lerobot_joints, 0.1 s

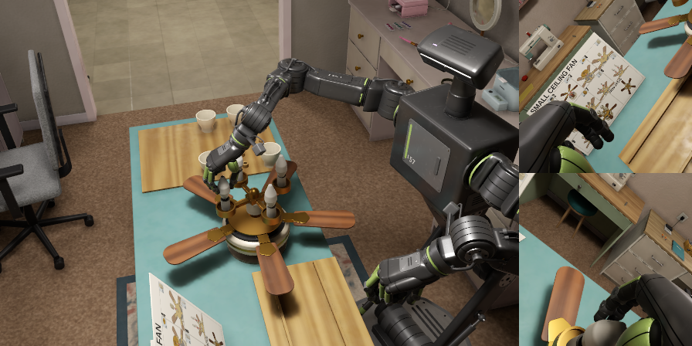R joints 100 45 -92 94 65 -75 62, 578 -225 276, 1 1 -100, 98 -18 1, 26, tips 13 26 124, 24 66 126, 7 67 126, -10 43 56, -22 42 51. L joints 118 77 -92 102 107 -76 -6, 433 345 368, 0 -1 -100, -82 57 0, 48, tips 15 -15 124, 24 -78 125, 6 -79 126, -9 -40 66, -22 -39 60. Torso joints 460. Base. Camera 916 843 1220, -30 -72 -63, -91 41 -4
{"right_j1.pos": 99.5, "right_j2.pos": 45.2, "right_j3.pos": -91.6, "right_j4.pos": 93.5, "right_j5.pos": 65.3, "right_j6.pos": -75.4, "right_j7.pos": 61.7, "right_grip.pos": 27, "right_thumb_x.pos": 13.2, "right_thumb_y.pos": 26.1, "right_thumb_z.pos": 124.4, "right_index_x.pos": 23.7, "right_index_y.pos": 66.3, "right_index_z.pos": 125.7, "right_middle_x.pos": 6.5, "right_middle_y.pos": 67.3, "right_middle_z.pos": 125.6, "right_ring_x.pos": -9.9, "right_ring_y.pos": 42.8, "right_ring_z.pos": 55.5, "right_little_x.pos": -21.9, "right_little_y.pos": 41.6, "right_little_z.pos": 50.8, "left_j1.pos": 117.9, "left_j2.pos": 76.9, "left_j3.pos": -92.2, "left_j4.pos": 102.2, "left_j5.pos": 106.8, "left_j6.pos": -76.4, "left_j7.pos": -6.5, "left_grip.pos": 51, "left_thumb_x.pos": 14.9, "left_thumb_y.pos": -15.1, "left_thumb_z.pos": 123.8, "left_index_x.pos": 24.1, "left_index_y.pos": -78.4, "left_index_z.pos": 125.5, "left_middle_x.pos": 6.1, "left_middle_y.pos": -78.7, "left_middle_z.pos": 125.6, "left_ring_x.pos": -9.5, "left_ring_y.pos": -39.7, "left_ring_z.pos": 66.1, "left_little_x.pos": -21.7, "left_little_y.pos": -38.6, "left_little_z.pos": 59.6, "t1.pos": 460.1, "forward.pos": 0.0, "left.pos": 0.0, "turn_left.pos": 0.0}

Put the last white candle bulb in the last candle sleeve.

{"right_j1.pos": 100.8, "right_j2.pos": 36.7, "right_j3.pos": -94.2, "right_j4.pos": 88.9, "right_j5.pos": 61.5, "right_j6.pos": -91.5, "right_j7.pos": 88.5, "right_grip.pos": 11, "right_thumb_x.pos": 17.0, "right_thumb_y.pos": 48.0, "right_thumb_z.pos": 118.3, "right_index_x.pos": 22.0, "right_index_y.pos": 55.4, "right_index_z.pos": 122.7, "right_middle_x.pos": 6.0, "right_middle_y.pos": 57.3, "right_middle_z.pos": 121.6, "right_ring_x.pos": -10.2, "right_ring_y.pos": 42.2, "right_ring_z.pos": 56.1, "right_little_x.pos": -21.3, "right_little_y.pos": 41.2, "right_little_z.pos": 51.2, "left_j1.pos": 117.9, "left_j2.pos": 76.9, "left_j3.pos": -92.3, "left_j4.pos": 102.1, "left_j5.pos": 106.8, "left_j6.pos": -76.4, "left_j7.pos": -6.6, "left_grip.pos": 51, "left_thumb_x.pos": 14.7, "left_thumb_y.pos": -14.3, "left_thumb_z.pos": 123.9, "left_index_x.pos": 24.2, "left_index_y.pos": -78.2, "left_index_z.pos": 125.5, "left_middle_x.pos": 6.1, "left_middle_y.pos": -79.3, "left_middle_z.pos": 125.6, "left_ring_x.pos": -9.5, "left_ring_y.pos": -39.7, "left_ring_z.pos": 66.1, "left_little_x.pos": -21.4, "left_little_y.pos": -38.9, "left_little_z.pos": 58.8, "t1.pos": 460.1, "forward.pos": -0.1, "left.pos": -0.1, "turn_left.pos": 0.0}
